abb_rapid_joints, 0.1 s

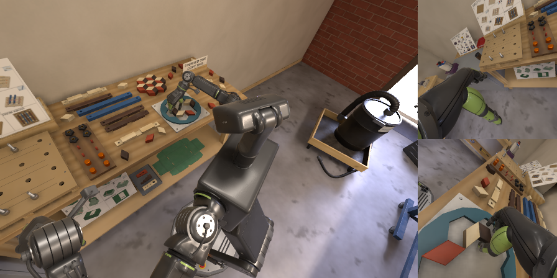R joints 52 48 -37 69 92 -85 -66, 531 -332 41, 0 0 -100, 29 96 0, 29, tips 15 17 124, 14 77 125, 6 44 74, -10 41 65, -21 39 59. L joints 118 98 -78 126 85 -96 40, 332 428 284, 1 1 -100, -97 -26 -1, 96, tips 15 12 123, 21 -106 124, 4 -106 125, -13 -107 122, -28 -104 102. Torso joints 421. Base. Camera 11 356 889, 22 -58 -79, -85 -51 14
T_ROB_R: MoveAbsJ [51.7,48.2,-36.6,68.6,92.4,-85.0,-65.8], vmax, fine, tool0;
T_ROB_R: g_MoveTo 28.7;
T_ROB_R: Set_thumb [14.8,16.8,124.0];
T_ROB_R: Set_index [14.5,77.2,125.1];
T_ROB_R: Set_middle [6.2,43.6,73.8];
T_ROB_R: Set_ring [-9.9,40.9,65.0];
T_ROB_R: Set_little [-21.3,38.7,59.2];
T_ROB_L: MoveAbsJ [117.7,97.9,-78.0,126.2,84.8,-96.1,39.6], vmax, fine, tool0;
T_ROB_L: g_MoveTo 96.0;
T_ROB_L: Set_thumb [15.1,12.0,123.1];
T_ROB_L: Set_index [21.1,-105.6,124.2];
T_ROB_L: Set_middle [4.0,-106.2,125.3];
T_ROB_L: Set_ring [-12.6,-106.9,121.5];
T_ROB_L: Set_little [-28.1,-104.4,102.2];
Set_torso [420.8];
Set_base [0.0,0.0,0.0];

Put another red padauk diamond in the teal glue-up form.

T_ROB_R: MoveAbsJ [52.1,49.0,-36.0,70.5,92.7,-85.3,-63.4], vmax, fine, tool0;
T_ROB_R: g_MoveTo 29.0;
T_ROB_R: Set_thumb [14.9,16.7,124.0];
T_ROB_R: Set_index [14.4,77.7,125.1];
T_ROB_R: Set_middle [6.2,43.8,73.5];
T_ROB_R: Set_ring [-9.9,39.9,66.0];
T_ROB_R: Set_little [-21.3,38.8,59.7];
T_ROB_L: MoveAbsJ [117.7,98.0,-78.0,126.2,84.9,-96.2,39.6], vmax, fine, tool0;
